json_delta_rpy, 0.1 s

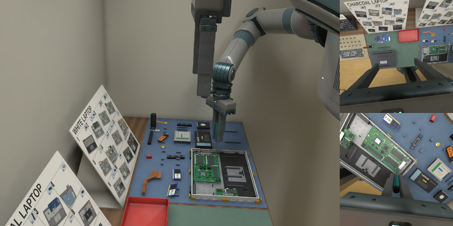R 353 -390 94, 0 -1 -100, 47 -88 0, 19. L 485 193 513, 0 0 -100, 0 -100 0, 128. Base. Camera 550 908 736, -1 -92 -39, -100 -1 3

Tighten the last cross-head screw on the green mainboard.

{"right": {"position": {"x": 0.3, "y": -0.3, "z": -0.1}, "rotation": {"roll": 0.1, "pitch": -0.2, "yaw": -8.6}, "grip": 0.00}}
